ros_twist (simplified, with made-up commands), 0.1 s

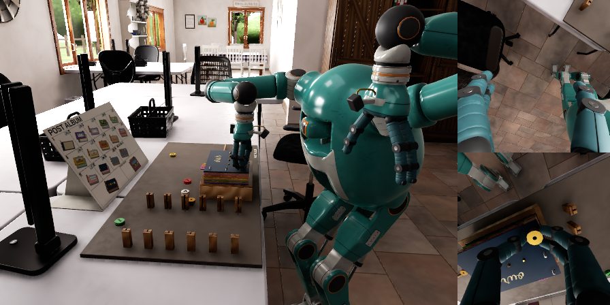R 398 -28 874, 1 1 -100, 71 70 2, 16, tips 0 -17 145, 12 17 146, -12 15 146. L 319 424 1053, 0 0 -100, 0 -100 0, 126, tips 0 75 145, 12 -74 147, -12 -74 147. Base. Camera 776 846 1275, -33 -88 -35, -94 35 1

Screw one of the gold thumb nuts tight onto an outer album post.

right_twist: {linear: {x: -0.004, y: 0.002, z: 0.000}, angular: {x: 0.02, y: 0.09, z: -2.14}}
right_gripper: {position: 0.001}
right_thumb: {thumb_x: 0.000, thumb_y: -0.011, thumb_z: 0.001}
right_index: {index_x: 0.000, index_y: 0.000, index_z: 0.000}
right_middle: {middle_x: 0.000, middle_y: 0.000, middle_z: 0.000}
left_twist: {linear: {x: 0.000, y: 0.000, z: 0.000}, angular: {x: 0.00, y: 0.00, z: 0.00}}
left_gripper: {position: 0.126}
left_thumb: {thumb_x: 0.000, thumb_y: 0.000, thumb_z: 0.000}
left_index: {index_x: 0.000, index_y: 0.000, index_z: 0.000}
left_middle: {middle_x: 0.000, middle_y: 0.000, middle_z: 0.000}
cmd_vel: {linear: {x: 0.000, y: 0.000}, angular: {z: 0.00}}
